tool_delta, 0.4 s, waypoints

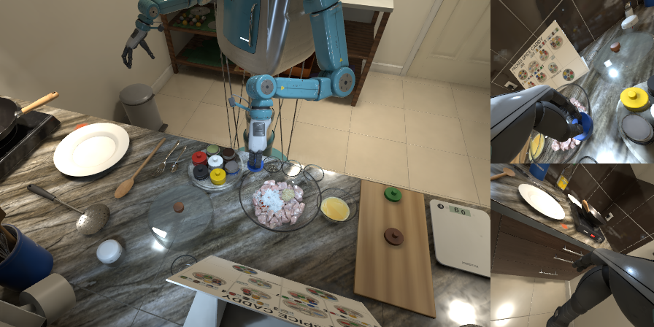R -483 693 1169, 0 100 0, -79 0 -62, 96, tips 15 -12 123, 21 106 124, 4 106 125. L 27 670 556, 0 100 0, 0 0 100, 6, tips 15 -35 125, 24 -55 125, 7 -58 126. Base. Camera 796, -1 78 63, 100 1 0

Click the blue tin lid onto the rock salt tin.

R500500500 L573538519500501521494t501482494i498507497m499510496
